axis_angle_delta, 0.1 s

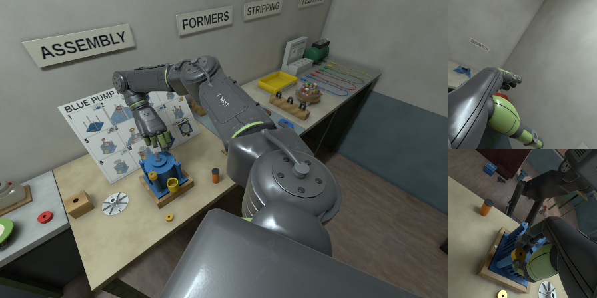R 445 -416 963, -7 3 -100, -89 44 8, 15, tips 14 31 124, 23 62 126, 6 62 125, -10 40 64, -21 39 57. L 434 335 1411, 95 -26 -16, -30 -91 -29, 96, tips 15 12 123, 21 -106 124, 4 -106 125, -13 -107 122, -28 -104 102. Base. Head -65 45. Camera 57 -73 1428, 30 -64 -71, -91 -43 0

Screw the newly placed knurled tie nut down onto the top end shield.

right position: -0.1 0.0 0.0; rotation: 0.00 -0.01 -1.00 27.5; gripper: 0.0; thumb: 0.6 4.0 -2.1; index: -0.3 -2.3 -1.0; middle: -0.1 -2.0 -1.1; ring: 0.0 0.0 -0.3; little: 0.1 0.0 -0.1
left position: -0.1 0.0 0.0; rotation: 0.03 -0.99 0.16 0.1
base: 0.0 0.0 0.0
